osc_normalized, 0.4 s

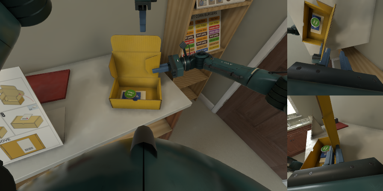R 555 -53 126, -4 98 -21, 100 4 0, 7. L 591 3 305, 16 0 -99, 99 4 16, 30. Base. Head 0 50. Camera 106 0 473, 64 0 -77, 0 -100 0

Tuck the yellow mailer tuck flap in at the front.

[0.000, 0.000, 0.000, 0.000, 0.000, 0.000, 0.88, 0.039, -0.095, -0.176, -0.004, 0.040, 0.014, 0.45, 0.000, 0.000, 0.000, 0.000, 0.000]
